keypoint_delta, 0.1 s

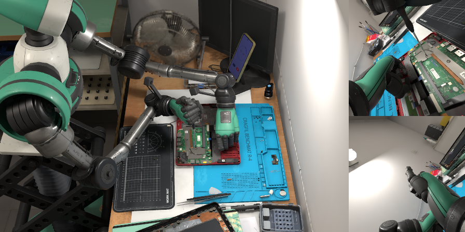R 45 1023 1169, 93 -35 3, -3 -15 -99, 0, tips 54 100 77, 23 46 56, 5 45 53, -12 42 46, -29 40 43. L 86 1236 1175, 0 100 1, 3 -1 100, 1, tips 18 -35 106, 18 -59 108, 7 -43 74, -10 -40 65, -21 -39 59. Base. Camera 1246, -4 68 73, 100 6 0

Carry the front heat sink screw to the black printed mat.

R501502499500500505501500505t501500500i499502499m500502499r500502499l500501500 L500506500500500507500501498i498496503m500500501r500500500l501501499 B500500500
